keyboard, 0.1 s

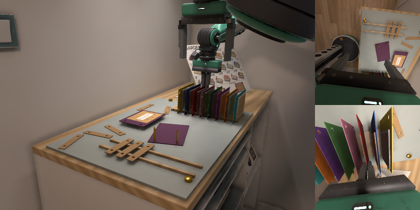R 201 235 1019, -1 100 1, -85 -2 53, 4. L 117 59 628, 1 100 0, -80 1 59, 110. Base. Camera 335, 0 29 96, 100 0 0

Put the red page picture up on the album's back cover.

R> r13 x4
